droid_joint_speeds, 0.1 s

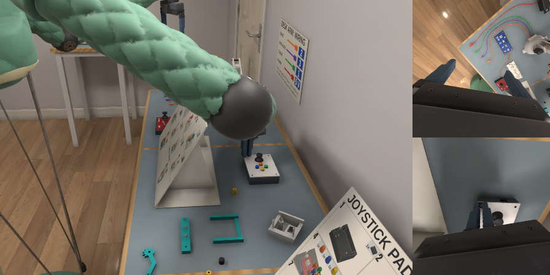R joints 38 56 -67 97 -120 72 154, 678 -402 847, 0 0 -100, 91 -42 0, 7. L joints 45 18 -24 82 32 -116 22, 906 236 1119, 2 1 -100, 0 -100 -1, 110. Torso joints 934. Base. Camera -167 -1056 1503, 62 62 -49, 71 -70 0

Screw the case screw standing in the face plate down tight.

[0.00, -0.01, 0.00, -0.02, 0.00, -0.01, 0.02, 1.00, 0.00, 0.00, 0.00, 0.00, 0.00, 0.00, 0.00, 0.00, 0.000, 0.000, 0.000, 0.00]
